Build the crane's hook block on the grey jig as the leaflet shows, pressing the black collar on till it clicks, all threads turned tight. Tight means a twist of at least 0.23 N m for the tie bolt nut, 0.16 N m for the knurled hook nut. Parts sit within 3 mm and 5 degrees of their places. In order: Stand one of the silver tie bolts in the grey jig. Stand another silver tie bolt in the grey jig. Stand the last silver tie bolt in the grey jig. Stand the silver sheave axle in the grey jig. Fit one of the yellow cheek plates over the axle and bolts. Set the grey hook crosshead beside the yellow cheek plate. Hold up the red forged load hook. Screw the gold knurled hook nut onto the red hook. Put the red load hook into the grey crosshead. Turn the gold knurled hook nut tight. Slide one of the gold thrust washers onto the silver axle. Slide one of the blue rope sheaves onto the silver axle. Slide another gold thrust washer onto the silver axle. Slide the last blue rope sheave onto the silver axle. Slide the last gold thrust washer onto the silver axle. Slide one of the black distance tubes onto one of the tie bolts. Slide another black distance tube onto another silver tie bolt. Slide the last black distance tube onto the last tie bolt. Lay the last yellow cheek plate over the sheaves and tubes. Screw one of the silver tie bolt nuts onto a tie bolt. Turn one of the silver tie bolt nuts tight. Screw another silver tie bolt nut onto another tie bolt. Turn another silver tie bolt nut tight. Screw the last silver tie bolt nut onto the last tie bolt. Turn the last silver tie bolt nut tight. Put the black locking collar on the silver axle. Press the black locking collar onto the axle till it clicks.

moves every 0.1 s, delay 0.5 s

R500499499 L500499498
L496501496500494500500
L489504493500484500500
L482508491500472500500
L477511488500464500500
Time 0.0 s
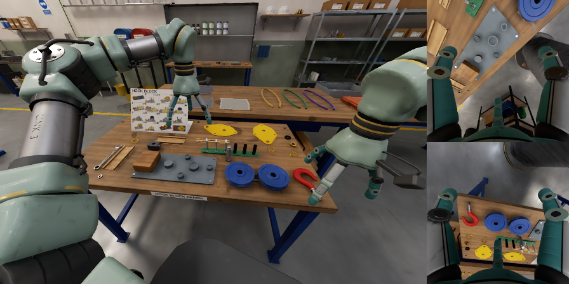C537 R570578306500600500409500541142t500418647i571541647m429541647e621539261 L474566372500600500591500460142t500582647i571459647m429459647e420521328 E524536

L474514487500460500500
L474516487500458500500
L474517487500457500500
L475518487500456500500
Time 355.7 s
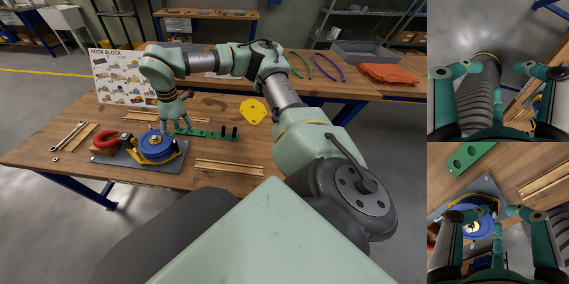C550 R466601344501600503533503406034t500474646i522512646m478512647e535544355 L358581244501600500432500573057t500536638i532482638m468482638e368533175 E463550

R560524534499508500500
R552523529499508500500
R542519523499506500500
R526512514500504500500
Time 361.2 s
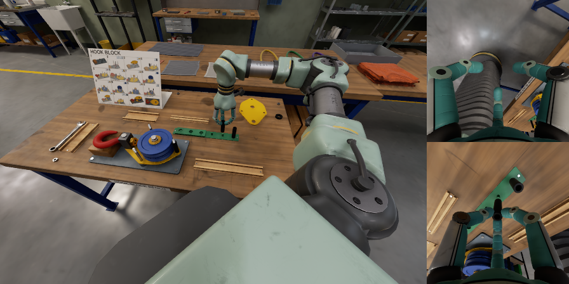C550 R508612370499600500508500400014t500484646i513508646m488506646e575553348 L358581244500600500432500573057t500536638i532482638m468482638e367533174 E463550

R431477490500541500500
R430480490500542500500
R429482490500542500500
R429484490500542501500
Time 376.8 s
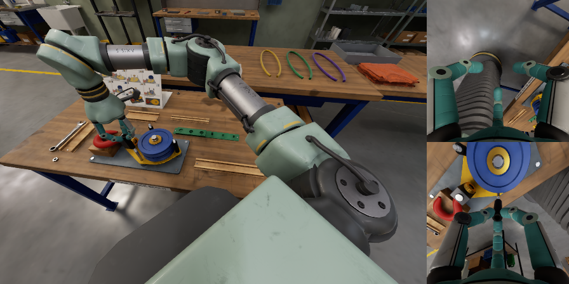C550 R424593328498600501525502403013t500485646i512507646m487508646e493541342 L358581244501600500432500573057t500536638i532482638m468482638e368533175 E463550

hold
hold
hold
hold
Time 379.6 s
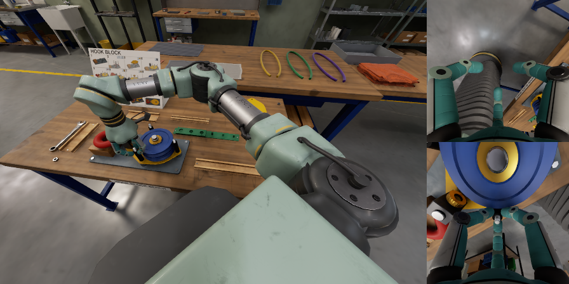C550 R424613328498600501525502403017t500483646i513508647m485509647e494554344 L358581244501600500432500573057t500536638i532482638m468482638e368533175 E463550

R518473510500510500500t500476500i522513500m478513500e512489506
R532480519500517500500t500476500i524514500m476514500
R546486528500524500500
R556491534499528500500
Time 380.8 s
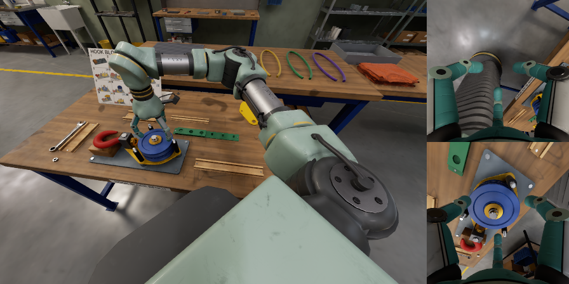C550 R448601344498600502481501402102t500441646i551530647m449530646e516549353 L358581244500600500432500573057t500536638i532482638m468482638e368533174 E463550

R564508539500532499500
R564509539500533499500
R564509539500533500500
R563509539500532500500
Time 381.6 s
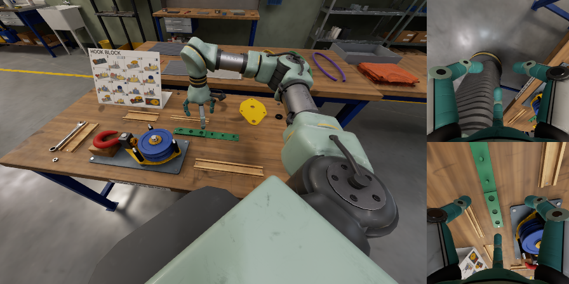C550 R487605369500600501422501438102t500441646i551530647m449530646e553554355 L358581244501600500432500573057t500536638i532482638m468482638e368533174 E463550

R562514539500532500500
R562515539500532500500
R562516538500532500500
R562518537500532500500
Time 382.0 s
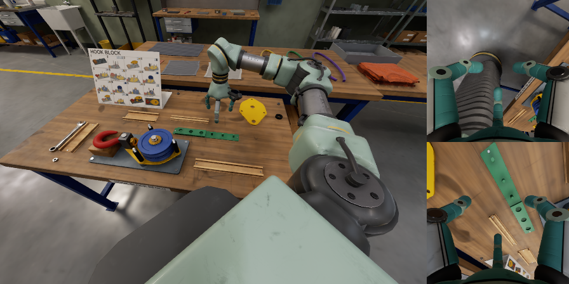C550 R506608382500600501405500468102t500441646i551530647m449530646e568556351 L358581244500600500432500573057t500536638i532482638m468482638e367533174 E463550

R561520537500533500500
R559523536500532500500
R556525535500531500500
R548526529501527500500
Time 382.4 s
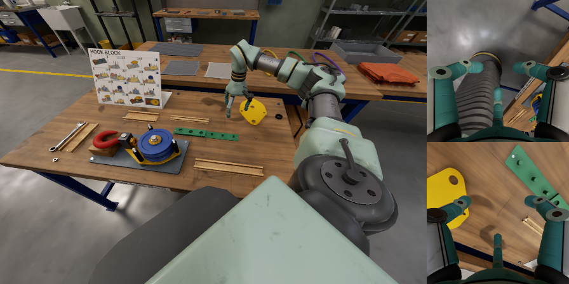C550 R525613394500600500400500503102t500441646i551530647m449530646e577559347 L358581244500600500432500573057t500536638i532482638m468482638e367533174 E463550

R536526521501523499500
R522521513501516499500
R512513506
hold
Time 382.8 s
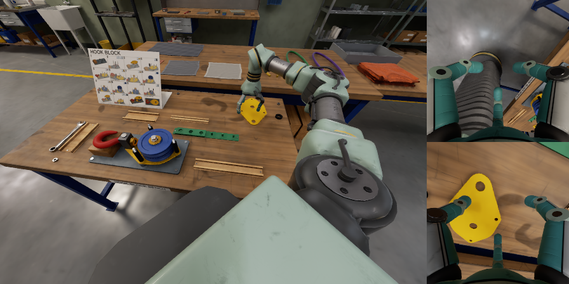C550 R544620406499600499407500537102t500441646i551530647m449530646e580561346 L358581244500600500432500573057t500536638i532482638m468482638e367533174 E463550

hold
hold
hold
hold
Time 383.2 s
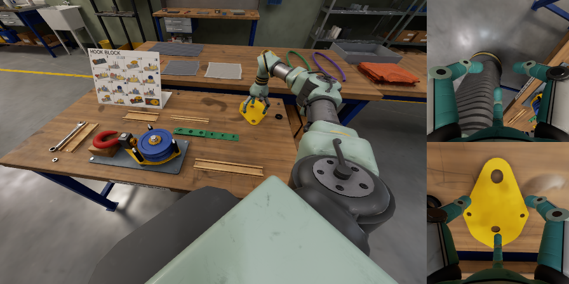C550 R555628413500600500419500558102t500441646i551530647m449530646e578564346 L358581244500600500432500573057t500536638i532482638m468482638e367533174 E463550

hold
R499498498
R498498498
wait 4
R500504497t500498500i501501500m499501500
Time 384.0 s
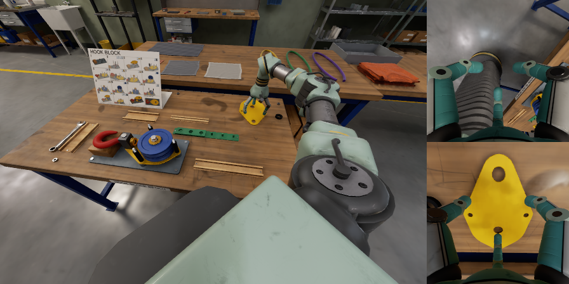C550 R556629414500600500420500560102t500441646i551530647m449530646e577565347 L358581244500600500432500573057t500536638i532482638m468482638e367533174 E463550

R500511495
R500517495
R501519496i501500500
R500517498
R501515499
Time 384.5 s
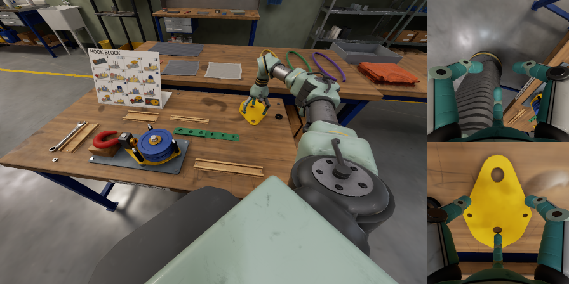C550 R555629414500600500420500560103t500441646i551530647m448530646e577565347 L358581244500600500432500573057t500536638i532482638m468482638e367533174 E463550

R500509499
Rt500505501i496499500m504498501
R500508499499500500500t500506501i495498500m506497501
Rm502499500
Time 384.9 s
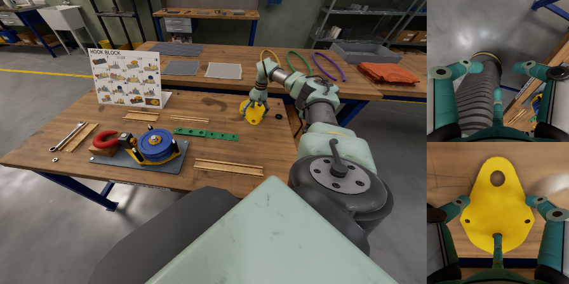C550 R555634413500600500420500560105t500439646i552530647m448530646e578567346 L358581244500600500432500573057t500536638i532482638m468482638e367533174 E463550

Rt500505500i495497500
hold
Ri494497501
Rt500501500
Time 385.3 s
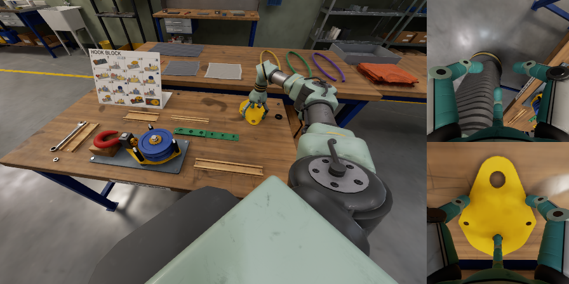C550 R556636414500600501420499560105t500439646i552530646m448530646e578569347 L358581244500600500432500573057t500536638i532482638m468482638e367533175 E463550

hold
Rm502500501
Rt500519500i476487498m525487499
Rt500538495i455475488m547475489
Rt500550487i442468473m561467473
Rt500549486
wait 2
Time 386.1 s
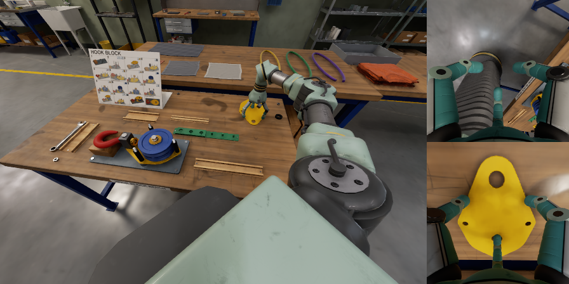C550 R555636414500600501420500560105t500439646i551529646m447529645e577569347 L358581244501600500432500573057t500536638i532482638m468482638e367533176 E463550

hold
R501504498
R501499498
R501495498
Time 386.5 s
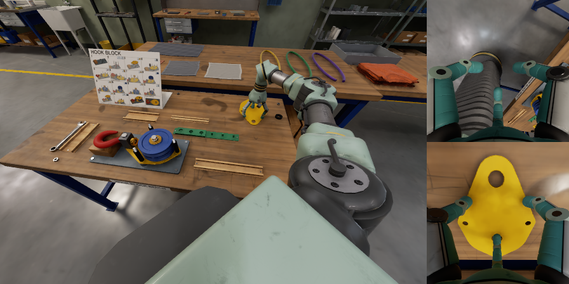C550 R555635414500600501420499560099t500443646i549527646m448528646e577569347 L358581244501600500432500573057t500536638i532482638m468482638e367533175 E463550

R501490499
R501485498
R500479498
R500473498
R499469498
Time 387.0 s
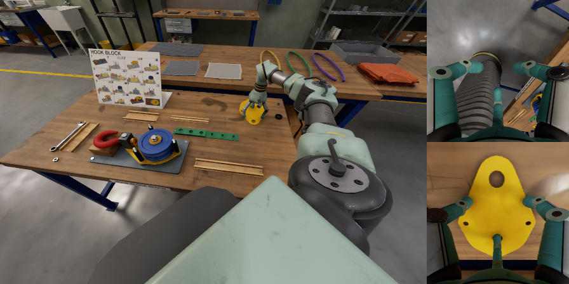C550 R555635414500600501420499560099t500444646i549528646m448529646e578568347 L357581244500600500432500573057t500536638i532482638m468482638e367533175 E463550

R500470498
hold
R500486499
hold
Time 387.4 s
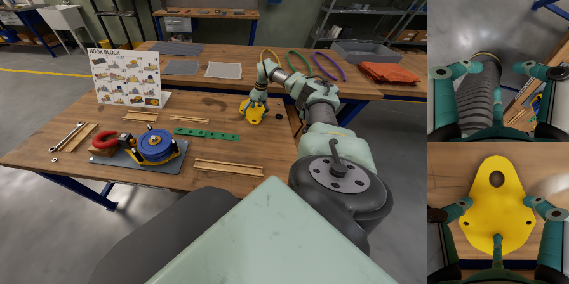C550 R555634412500600499420500560099t500444646i550528647m449529647e578567345 L358581243500600500432500573057t500536638i532482638m468482638e367533173 E463550

hold
hold
R500493498503500500500
hold
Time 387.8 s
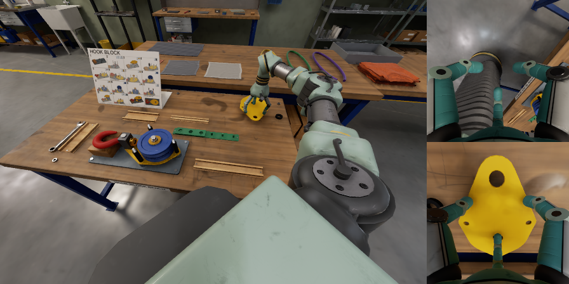C550 R555627412500600498420501560099t500444646i550528647m449529647e578564346 L358581243500600500432500573057t500536638i532482638m468482638e367533173 E463550

R499490498504497500500
R498487498503494500500
R497482497503490500500
R495479497503488499500
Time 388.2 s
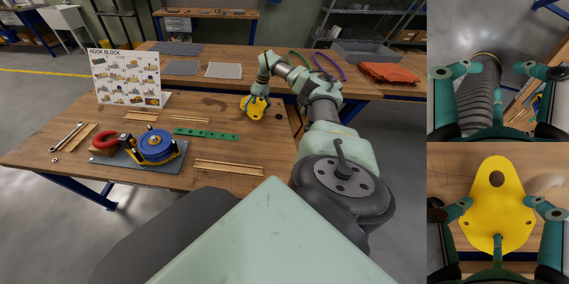C550 R555627412500600498420501560099t500444646i550528647m449529647e578564346 L358581243500600500432500573057t500536638i532482638m468482638e367533173 E463550

R493478495503486499500
R491478494502485499500
R490478493502484500500
R489479493502484500500
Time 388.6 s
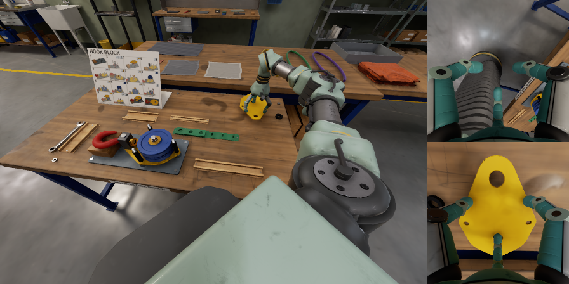C550 R555625412499600499418500557099t500444646i550528647m449529647e579564345 L358581243500600500432500573057t500536638i532482638m468482638e367533173 E463550

R488480493502484500500
R487481492502484500500
R486482492502484500500
R485482491502484501500
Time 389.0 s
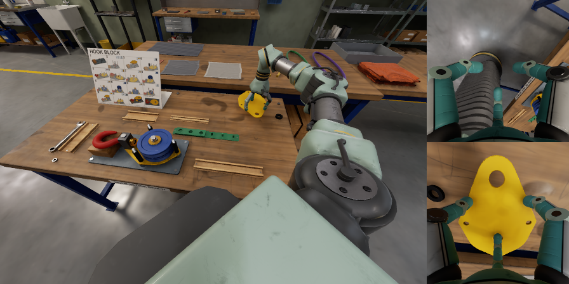C550 R553621411500600500410500544099t500444646i550528647m449529647e580561345 L358581243500600500432500573057t500536638i532482638m468482638e367533173 E463550

R485483491502484501500
R485484491502484501500
R485485491502485501500
R484485491502484501500
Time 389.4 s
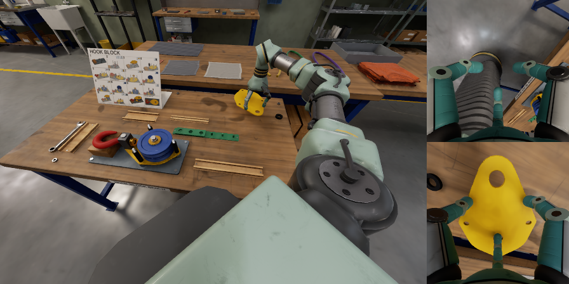C550 R550616409500600500404500528099t500444646i550528647m449529647e580559345 L358581243500600500432500573057t500536638i532482638m468482638e367533173 E463550

R484485491502484501500
R484485491502484501500
R484486490502484501500
R484487490502484501500
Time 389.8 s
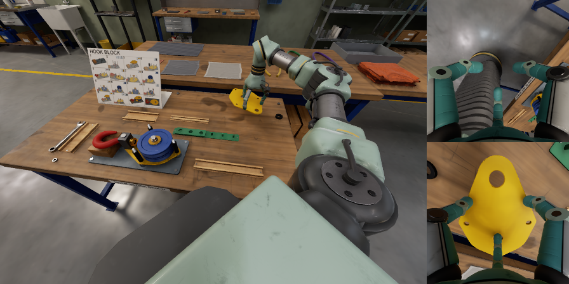C550 R545613407500600500401500511099t500444646i550528647m449529647e580558345 L358581243500600500432500573057t500536638i532482638m468482638e367533173 E463550

R483487490502484501500
R483487490502484501500
R483487490502485501500
R483488490502484501500
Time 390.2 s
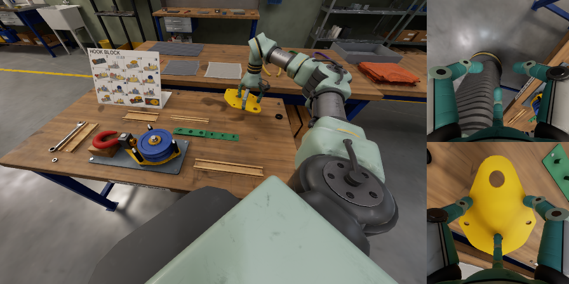C550 R540610405500600500400500493099t500444646i550528647m449529647e579557346 L358581243500600500432500573057t500536638i532482638m468482638e367533173 E463550

R483488490502484502500
R483488490502484502500
R483488490502484502500
R483489490501485501500
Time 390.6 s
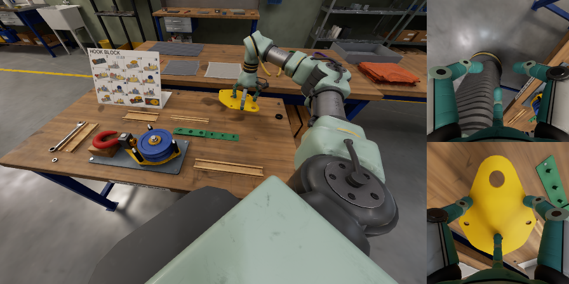C550 R535608402500600500403500476099t500444646i550528647m449529647e578556346 L358581243500600500432500573057t500536638i532482638m468482638e367533173 E463550

R483489490501484501500
R483489490501484502500
R483489490501484502500
R483489489501484502500
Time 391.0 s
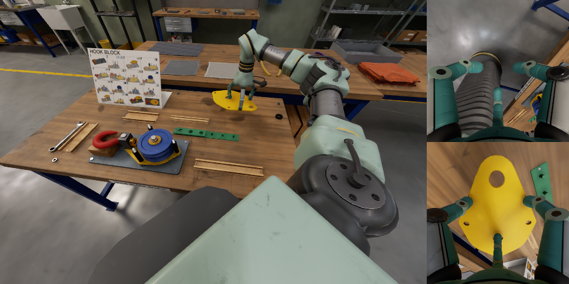C550 R530607400500600500408500460099t500444646i550528647m449529647e577555347 L358581243500600500432500573057t500536638i532482638m468482638e367533174 E463550

R483489489501484502500
R483489489501484502500
R483490490501484502500
R483490490501485502500
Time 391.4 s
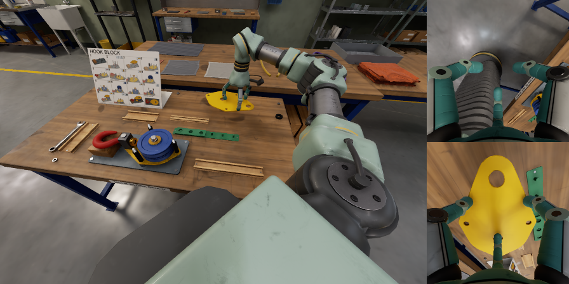C550 R525605397500600500417500444099t500444646i550528647m449529647e575554348 L358581243500600500432500573057t500536638i532482638m468482638e367533174 E463550

R483490490501485502500
R483490490501484502500
R483490490501484502500
R483491490501484502500
